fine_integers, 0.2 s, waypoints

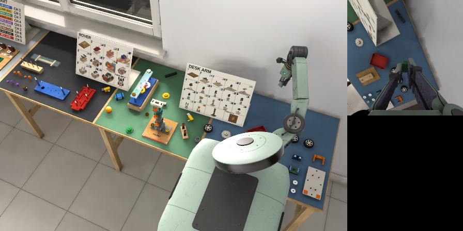R 846 -60 302, 5 9 -99, 90 -43 0, 11. Base. Camera -446 -26 1669, 51 26 -82, 41 -91 -3
84609,-5958,30250,-26120,-16438,-1420,1111,0,0,0

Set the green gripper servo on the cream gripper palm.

84609,-5895,30245,-26129,-16448,-1411,0,-642,968,1
